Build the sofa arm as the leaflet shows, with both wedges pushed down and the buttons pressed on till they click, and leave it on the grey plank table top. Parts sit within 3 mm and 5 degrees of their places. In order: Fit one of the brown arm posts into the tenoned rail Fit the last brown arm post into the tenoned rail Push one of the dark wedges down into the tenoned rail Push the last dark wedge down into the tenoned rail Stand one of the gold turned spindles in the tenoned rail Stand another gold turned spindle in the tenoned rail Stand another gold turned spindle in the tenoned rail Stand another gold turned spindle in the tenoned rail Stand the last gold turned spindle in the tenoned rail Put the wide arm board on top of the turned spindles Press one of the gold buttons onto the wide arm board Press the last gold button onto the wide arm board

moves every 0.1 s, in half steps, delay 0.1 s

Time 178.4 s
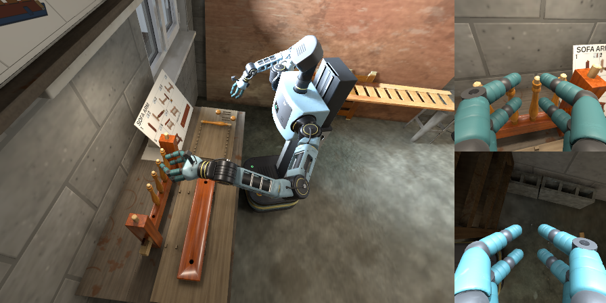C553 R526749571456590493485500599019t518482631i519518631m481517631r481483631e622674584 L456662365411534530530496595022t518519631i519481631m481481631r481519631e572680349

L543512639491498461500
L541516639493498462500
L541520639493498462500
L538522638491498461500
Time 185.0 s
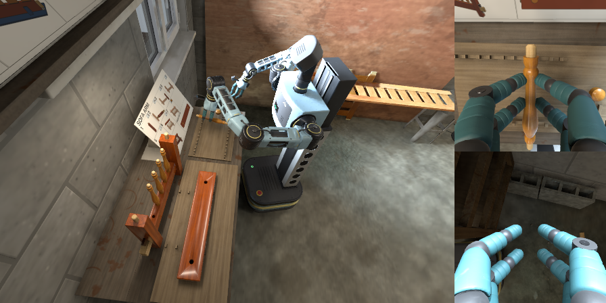C553 R526749571456589493485500599019t518482631i519518631m481517631r481483631e622674584 L482703463478597500510502599007t518512630i519489630m481487631r481513631e533670401

L470412388498498532500
L469414386500498530500
L469416386500498530500
L467418384500496530500
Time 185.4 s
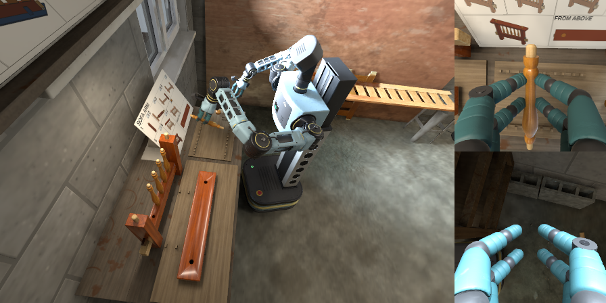C553 R526749571456589493485500599019t518482631i519518631m481517631r481483631e622674584 L476687442459591500508504600007t518512630i519489630m481487631r481513631e539664383

L467418384500496530500
L467418384500496528500
L469418384500498528500
L469418382500498530500
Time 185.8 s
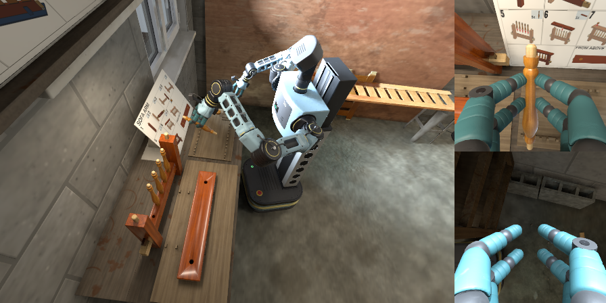C553 R526749571456589493485500599019t518482631i519518631m481517631r481483631e622674584 L471676426446584499506505600007t518512630i519489630m481487631r481513631e544662375

L467418382500498532500
L467420382501496534500
L467420382501496534500
L467422384501496534500
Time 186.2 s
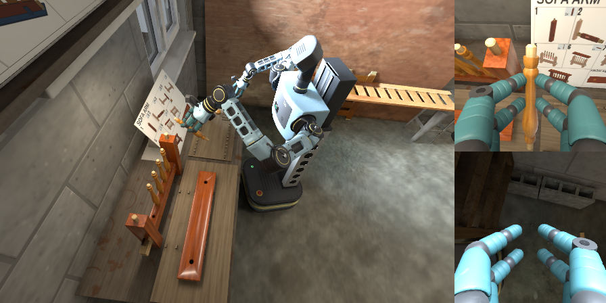C553 R526749571456589493485500599019t518482631i519518631m481517631r481483631e622674584 L464661405431572499504505600007t518512630i519489630m481487631r481513631e553661365

L467420382501498534500
L467422382501498534500
L467424380503498534500
L467428378502498532500
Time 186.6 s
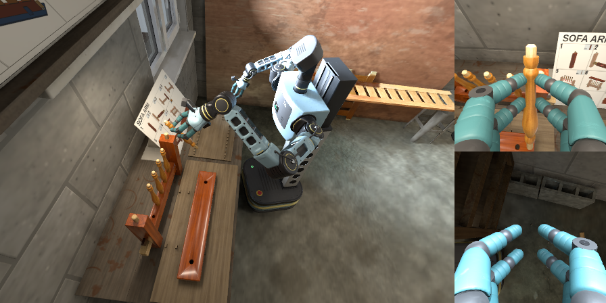C553 R526749571456589493485500599019t518482631i519518631m481517631r481483631e622674584 L458648387419559499502505600007t518512630i519489630m481487631r481513631e558661360

L467434376502498532500
L465438374501498534500
L462448370501498536500
L462458366501496538500
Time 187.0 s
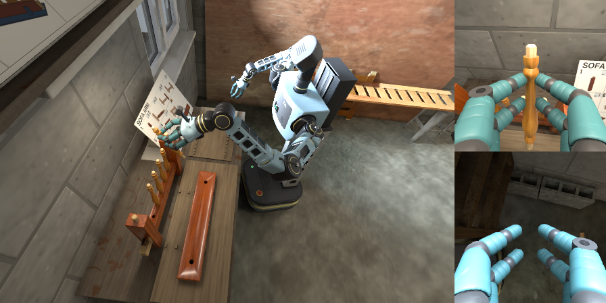C553 R526749571456589493485500599019t518482631i519518631m481517631r481483631e622674584 L452638367410544499501504600007t518512630i519489630m481487631r481513631e560662358

L462476364503496538500
L460498365503498540500
L462528372503498542500
L463564384503498540500
